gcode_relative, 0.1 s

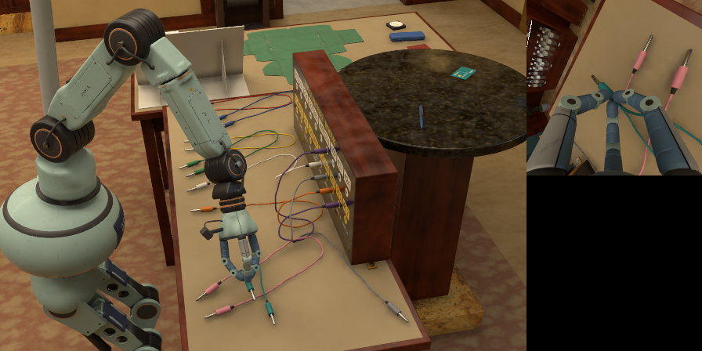R 372 -384 76, 6 -59 -81, -11 80 -59, 6, tips 0 -16 147, 9 1 145, -8 2 145. Base. Camera 280 -1403 1085, 11 80 -58, 98 -17 -4

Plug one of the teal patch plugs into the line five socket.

G91 G1 X5.5 Y24.0 Z9.7 A1.4 B1.6 C4.3 S0.0
